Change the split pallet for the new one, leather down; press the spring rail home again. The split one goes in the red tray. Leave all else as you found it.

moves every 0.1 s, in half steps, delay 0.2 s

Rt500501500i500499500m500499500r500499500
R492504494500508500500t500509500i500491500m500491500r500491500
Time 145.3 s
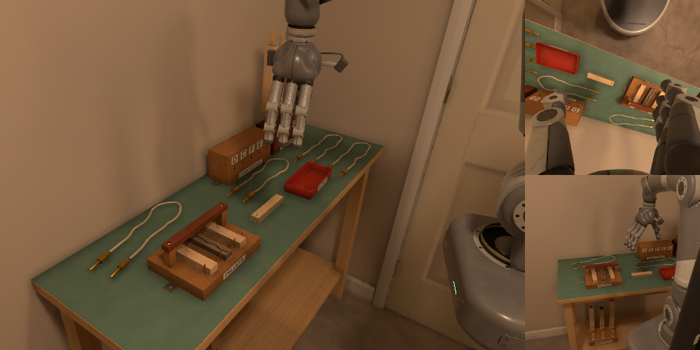C530 R522586456500600500473500404152t500408676i530590678m500590678r470590678e600493400

R480510487500520500500t500512500i500488500m500488500r500488500
R461520475500538500500t500511499i500489499m500489499r500489499
R442530464499558502500t500508499i500490499m500490499r500490499
R430534457499570502500t500507500i500489500m500489500r500489500
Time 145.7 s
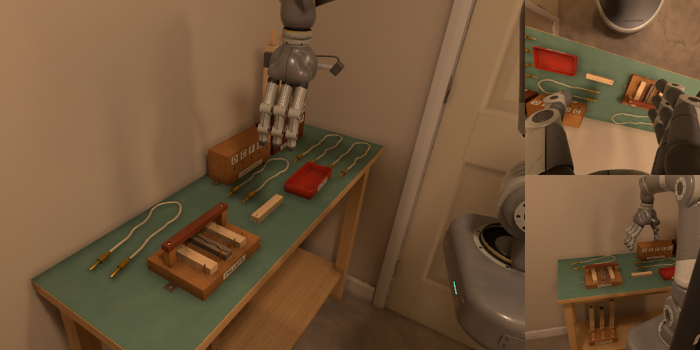C530 R518588453500600500458500409135t500419676i530578678m500578678r470578678e597494400

R425536453499574502500t500506500i500488500m500488500r500488500
R423538452498574503500t500507500i500488500m500488500r500488500
R423538452498576503500t500508499i500488500m500488500r500488500
R425538450498576503500t500508499i500488500m500488500r500488500
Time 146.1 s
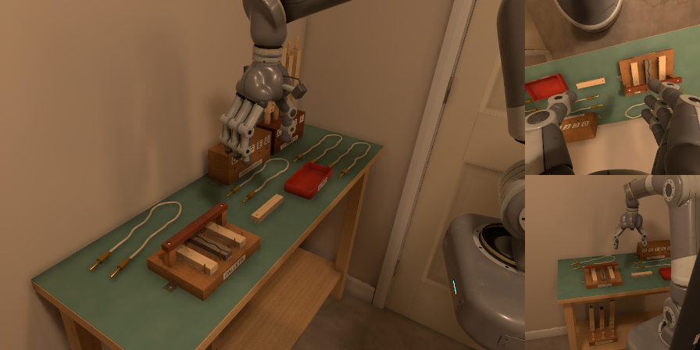C530 R502596443499600499416499446114t500427676i530564678m500564678r470564678e587497401

R422538451500578503500t500509500i500488500m500488500r500488500
R420538450502578504500t500509500i500488500m500488500r500488500
R419544448502578504500t500511500i500488500m500488500r500488500
R423550449499578504500t500511500i500488500m500488500r500488500
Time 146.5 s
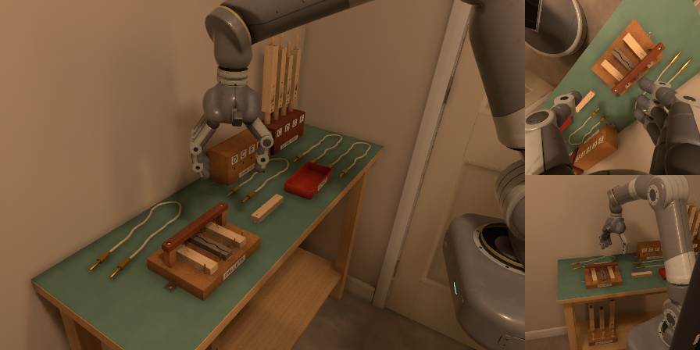C530 R484605432498600500400498503090t500436676i530549678m500549678r470549678e573503399

R434562458499566504500t500511500i500488500m500488500r500488500
R450570470502550504500t500510500i500495500m500495500r500495500
R470560483500528503500t500512500i500495500m500495500r500495500
R489542494500512503500t500512500
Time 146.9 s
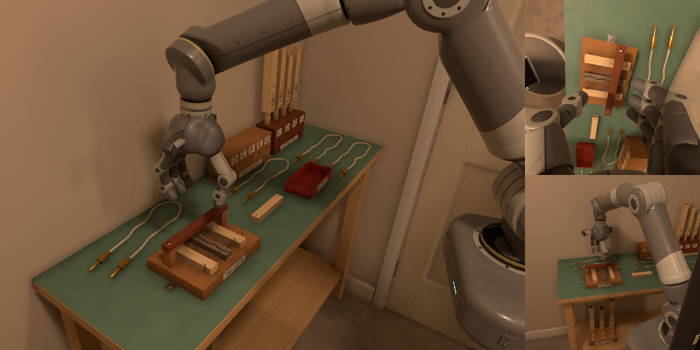C530 R470618422497600502414496550065t500448676i530537678m500537678r470537678e560512394

R499520502t500512500
Rt500503500i500497500m500497500r500497500
R500500500t500513497i500492498m500492498r500492498
Rt500503500i500499500m500499500r500499500
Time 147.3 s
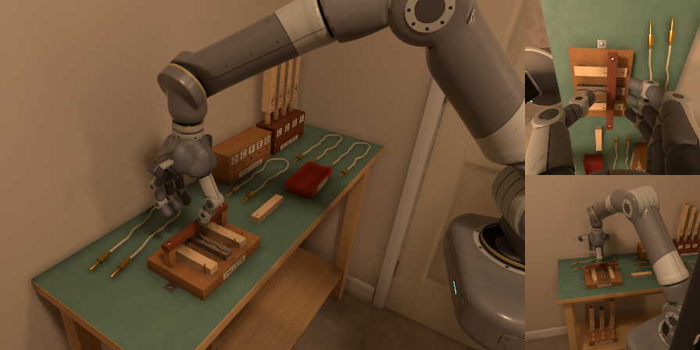C530 R468624422496600503417495555050t500460676i530534678m500534678r470534678e557514393

Rt500514497i500495499m500495499r500495499
Rt500499501i500504501m500504501r500504501
hold
hold
